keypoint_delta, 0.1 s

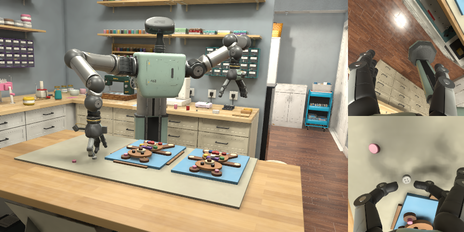R -336 435 1244, 1 100 0, 4 0 100, 31, tips 0 -25 129, 23 102 129, 0 23 130, -23 103 129. L 341 190 1663, 0 100 0, -95 0 -31, 126, tips 0 76 145, 23 -74 147, 0 -74 147, -23 -74 147. Base. Camera 1324, 1 19 98, 100 -4 0

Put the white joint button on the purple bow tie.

R500502500501500506500500497t500500500i500500500m500499500r500500500 L500500500 B500500500
